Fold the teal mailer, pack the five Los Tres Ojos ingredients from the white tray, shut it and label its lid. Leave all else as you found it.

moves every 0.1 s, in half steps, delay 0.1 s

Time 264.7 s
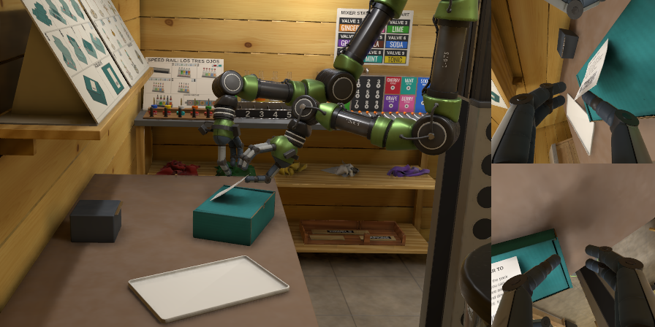C515 R492622685521596520539473588036t500472646i512526647m488526646e569566719 L502616648417541463537591516023t500522646i512481647m488481647e618580625

R483506430 L514528497
R481508414 L510522497
R486510412 L507514498
R491510422
R495510438
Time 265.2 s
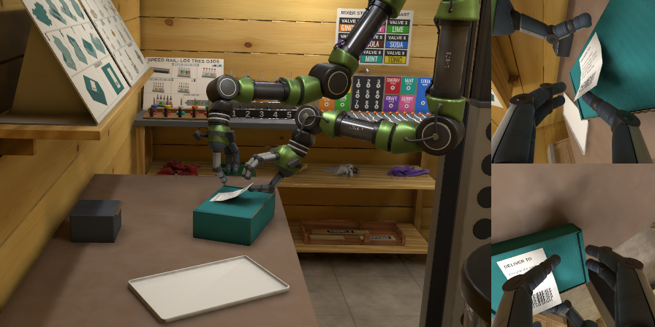C515 R488624672521596521539473588036t500472646i512526647m488526646e562561712 L505621648417541463537591516023t500522645i512481647m488481647e620580624

R499508457
R501504475
hold
R501498496 L502498501
hold
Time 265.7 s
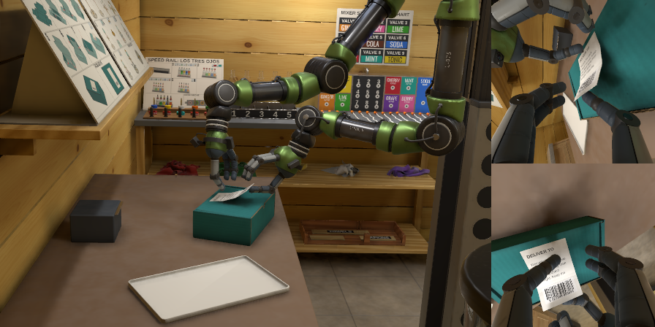C515 R488625662521596520539473588036t500472646i512526647m488526646e559557707 L505622648417541463537591516023t500522645i512481647m488481647e621580624

Lt500500501
hold
R500502500 L502500501
R500508496 L504502501
R499514491 L504504501
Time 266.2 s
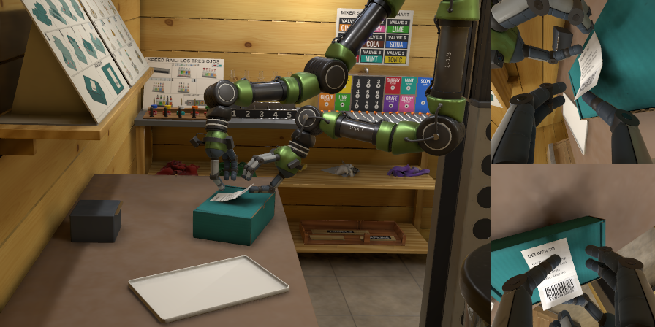C515 R487626662521596520539473588036t500472646i512526647m488526646e559556706 L505622648417541463537591516024t500522646i512481647m488481647e621580624

R500522487 L504506500
R502526490 Lt500500499
R503524493
R501518496 L502500501
R504514500t500499500 Lt500499500
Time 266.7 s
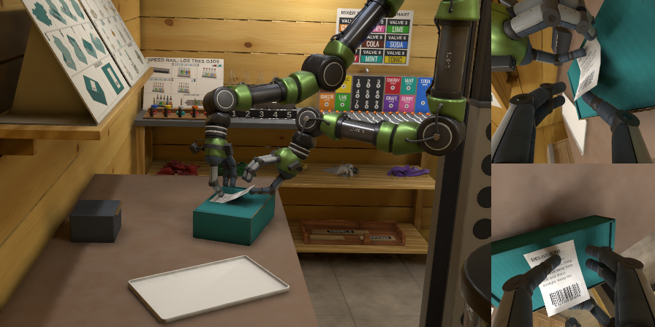C515 R487630660521596520539473588035t500474645i512526647m488526646e557554705 L505623647417541463537591516024t500522646i512481647m488481647e621580624

R503512503
Rt500495501
hold
Rt500493502
Rt500492502
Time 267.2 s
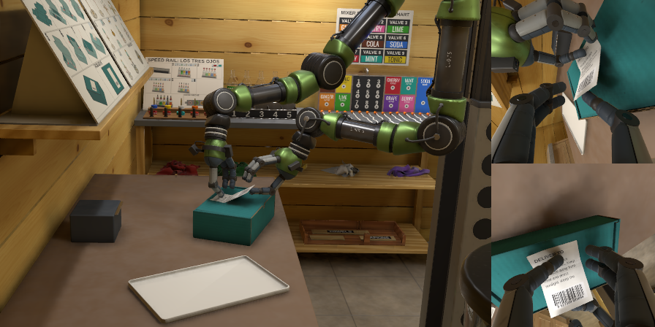C515 R487630659520596519539474588032t500477644i512526647m488526646e556553704 L505623648417541463537591516023t500522646i512481647m488481647e621580624

Rt500491503
Rt500490503 Lt500499499
hold
Rt500489503
R507504505t500488503 L502502501
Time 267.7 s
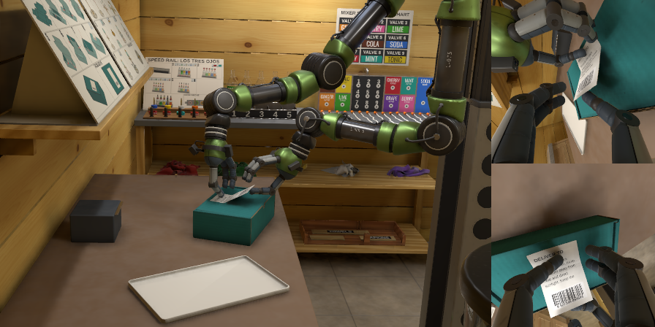C515 R487630659520596519539474588032t500477644i512526647m488526646e557553704 L505623648417541463537591516023t500522645i512481647m488481647e621580624

R509496503 L502504501
R520488499t500488503 L504508501
R530484494t500489502 L504512501
R540486489 L504512500t500500501
R547492488t500500499 L504508500t500501501
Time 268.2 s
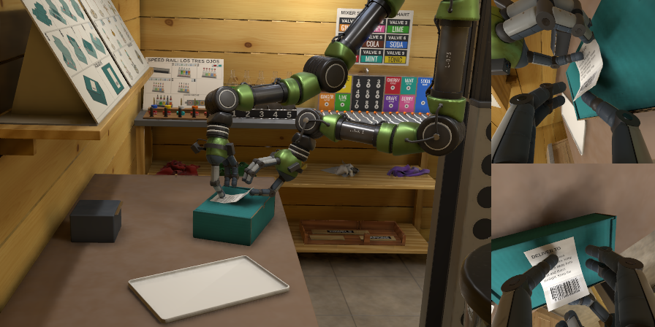C515 R489629659520596520539474588042t500467647i512526647m488526646e559556705 L505624648417541463537591516022t500521645i512481647m488481647e621580624

R541502488t500507499
R531512492t500508499
R517518496t500506499
R509522499
hold
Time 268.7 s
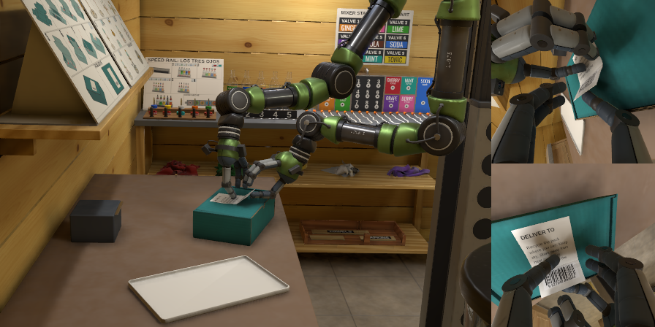C515 R496630657521596520539473588037t500472646i512526647m488526646e565560706 L506625647417541463537591516024t500522646i512481647m488481647e621580624

R505514504
hold
R506512507t500497501 Lt500498499
hold
Rt500496501
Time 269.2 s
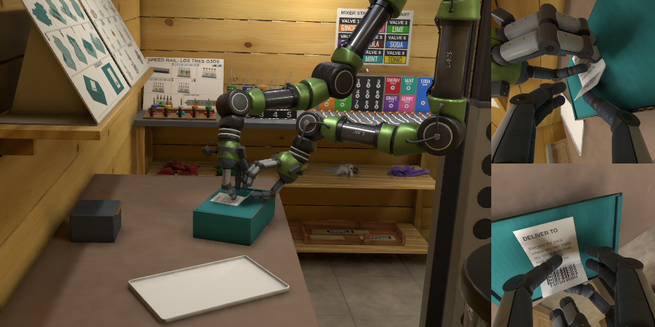C515 R495631656520596519539474588033t500475645i512526647m488526646e565560706 L506626647417541463537591516025t500523646i512481647m488481647e621580624

hold
Rt500495502 Lt500498499
Rt500494502
Lt500497499
L504498501
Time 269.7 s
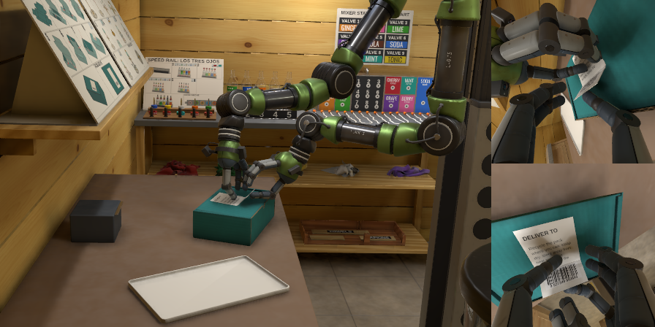C515 R496631656520596519539474588034t500475644i512526647m488526646e565560706 L506626647417541463537591516024t500522645i512481647m488481647e621580624

Rt500493503 L506500502t500498500
L506500500t500500501
L510500497
Rt500492502 L511500498
L512500496
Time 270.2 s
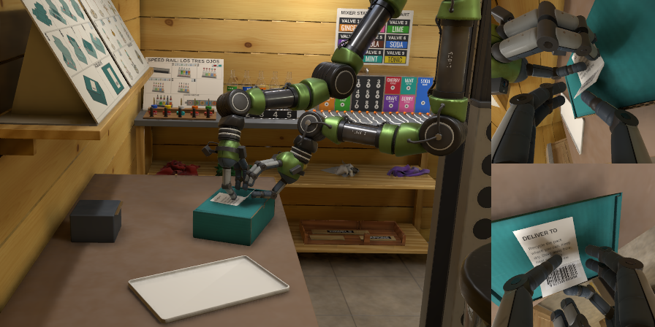C515 R496630656520596519539475588034t500475645i512526647m488526646e565560706 L507626647417541463537591516022t500520646i512481647m488481647e622580623

L512498496
Rt500491502 L512498496
L514498497
Rt500491502 L514496497
Rt500490502 L511496498
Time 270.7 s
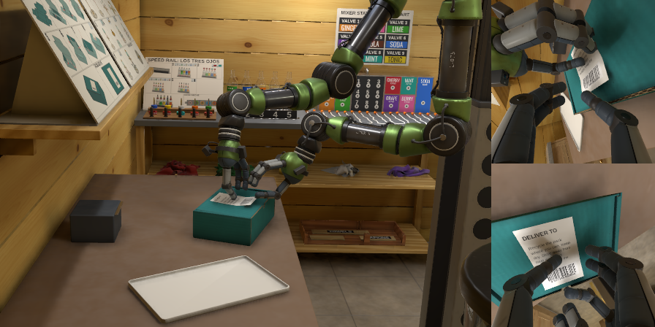C515 R496630656520596519539475588034t500474645i512526647m488526646e565560706 L509625646417541463537591516022t500520646i512481647m488481647e624579622

L511496498
L512496496
Rt500490502 L514496497
L512496496
Rt500489502 L510496497
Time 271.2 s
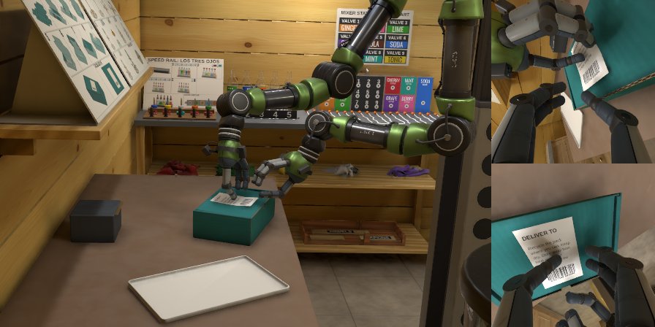C515 R496630657520596519539475588035t500474645i512526647m488526646e565560706 L512625646417541463537591516022t500520646i512481647m488481647e626579621

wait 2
L502500501
Rt500489502
hold
Rt500488502
L503498499
L508492495
L516484487
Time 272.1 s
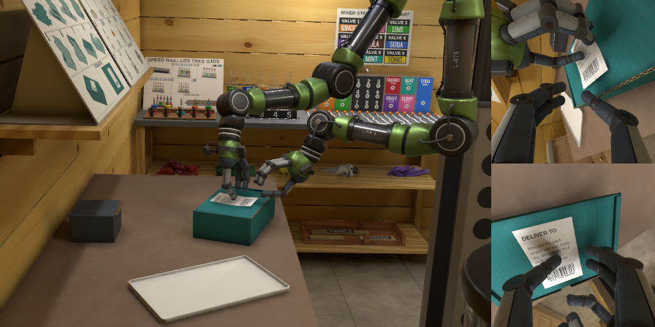C515 R496630657520596519539475588035t500474645i512526647m488526646e565560706 L513624645417541463537591516022t500520646i512481647m488481647e627579620

L527474474
Rt500488502 L531466458500502500500
L524458436500510500500
R506514502t500487502 L512452417500518500500
R510514502 L501448400499524502500
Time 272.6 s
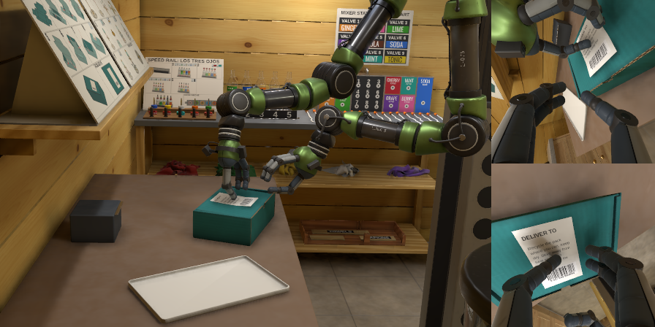C515 R496630657520596519539475588035t500474645i512526647m488526646e565560706 L518619639416541464538591516022t500520646i512481647m488481647e634578617

R513514500 L495446394499526502500
R520514497 L485450392499526502500
R527514495 L476454393499526502500
R534514494 L463460392499528502500
R536514494 L455466391497528501500
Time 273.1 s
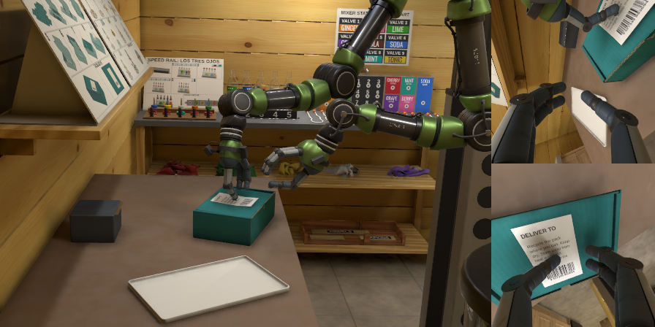C515 R497630656519596519540475588037t500472645i512526647m488526646e566561706 L515609618411541481540591509022t500520646i512481647m488481647e644576624

R536514496 L451468392497528501500
R534516495t500491502 L449470396498526499500
R534516495t500492502 L457474409500522500500
R536516494t500493502 L466478430500516500500
R536516496t500494502 L482486457500510500500
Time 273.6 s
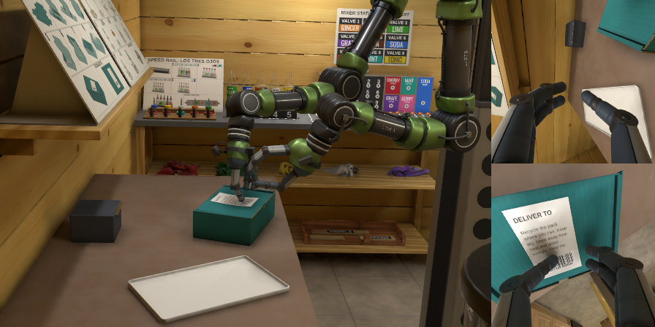C515 R502630654519596519540475588040t500469646i512526647m488526646e570564707 L505602596409541499541591501022t500520646i512481647m488481647e628579629

R536518496t500495502
R532518499
R527518502t500496502
R520516503t500496501
hold
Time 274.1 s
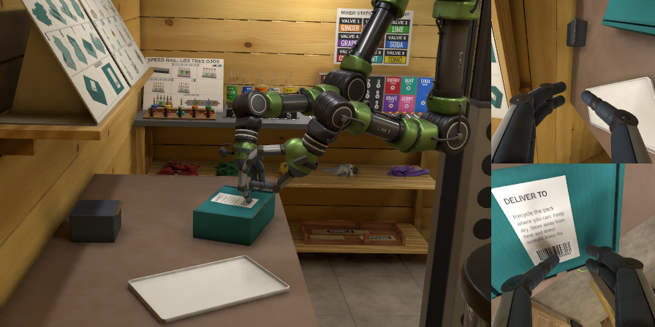C515 R506630653519597518540475588038t500471646i512526647m488526646e574566707 L503600590409541503541591499022t500520646i512481647m488481647e622580627

Rt500496501
Rt500496501
Rt500496501
Rt500497501
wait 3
Rt500498502
L500500504
Rt500498501
hold
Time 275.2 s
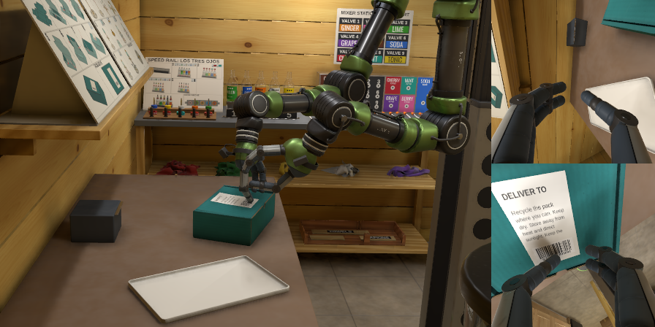C515 R507630652519596519540475588037t500472646i512526647m488526646e574566707 L503600590409541503541591499022t500520646i512481647m488481647e622580627

hold
hold
R510508508t500493501i500504500m500505500 Lt500504500i500496500m500496500
R509500510t500483501i500513500m500513501 Lt500512500i500487500m500488500
R512482513t500476500i500516500m500516501 Lt500520500i500480500m500480500
R512460519t500475499m500512500 Lt500519500i500480500m500480500
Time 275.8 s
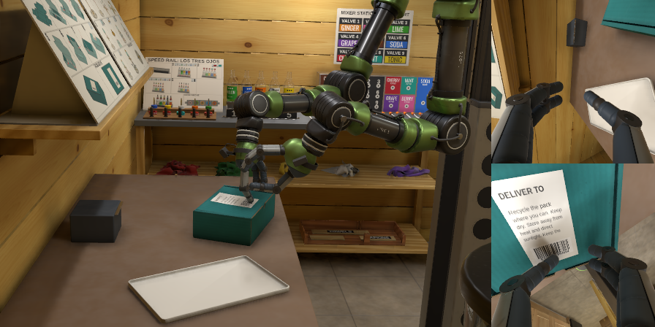C515 R508630653520596519540474588049t500467646i512534647m488534647e574566707 L503601591409541503541591499037t500528646i512474647m488474647e623580627

R513436533t500481498
R514420548502498501500t500499499
R520426572502490501500t500508501
R524440590503482503500t500510501
R524458607502476505500
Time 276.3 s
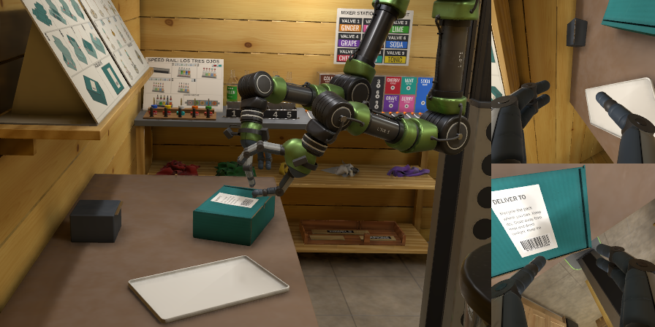C515 R510617662519596521537474589074t500452645i512543647m488542647e578569712 L503601590409541503541591499069t500544646i512457647m488457647e623580627

R526472614502470507500
R525480621504468508500
R527484623504466508500
R526484619504468508500
R525486612504470506500
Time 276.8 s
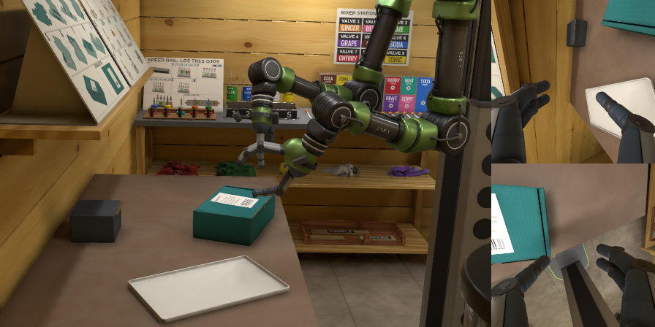C515 R515612686508597525518474595070t500456646i512543647m488543647e588575723 L503601591409541503541591499069t500544646i512457647m488457647e623580627

R520488591504476506500
R516490566503482503500
R509494538
R504498517502494501500
R502500505
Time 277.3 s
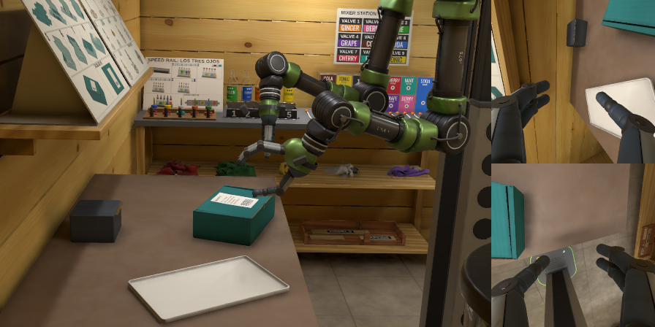C515 R518609702501596527505473596070t500456646i512543647m488543647e596578729 L503601591409541503541591499069t500544646i512457647m488457647e622580627

hold
hold
hold
hold
hold
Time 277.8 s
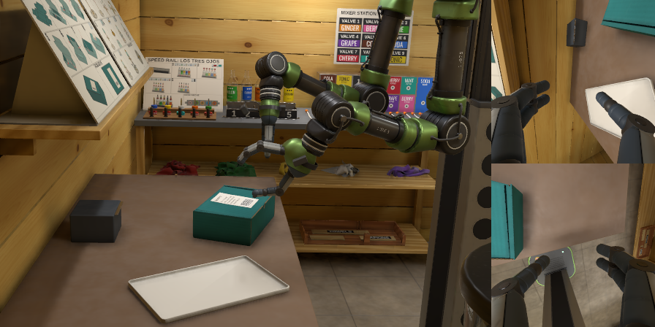C515 R518610702501596527504473596070t500456646i512543647m488543647e596578730 L503601591409541503541591499069t500544646i512457647m488457647e622580627

hold
hold
hold
hold
hold
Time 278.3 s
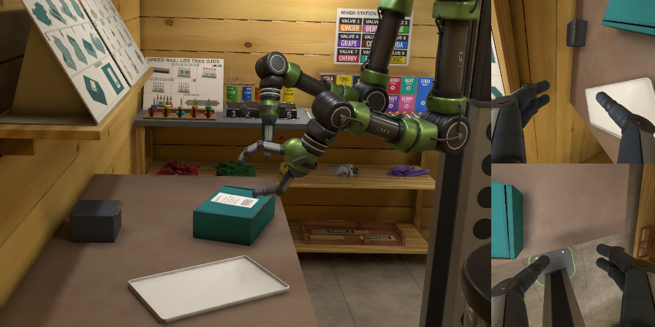C515 R518610702501596527504473596070t500456646i512543647m488543647e596578730 L503601591409541503541591499069t500544646i512457647m488457647e623580627

done
